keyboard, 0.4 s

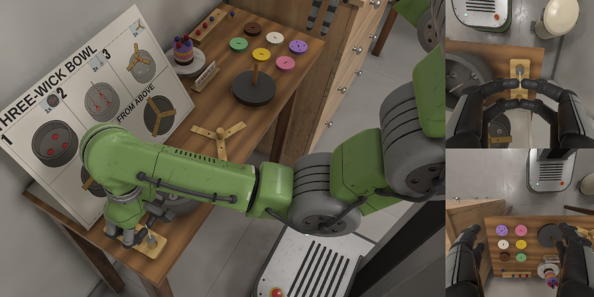R 270 576 818, 0 100 0, -51 0 -86, 126, tips 18 -74 147, 18 74 147, -18 74 147, -18 -74 147. L -153 705 307, -1 100 0, -47 0 -88, 0, tips 18 8 131, 18 -8 131, -18 -7 130, -18 7 130. Base. Camera 793, 1 82 57, 100 -1 0

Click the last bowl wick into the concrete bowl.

L> d2 r60 w37 x1
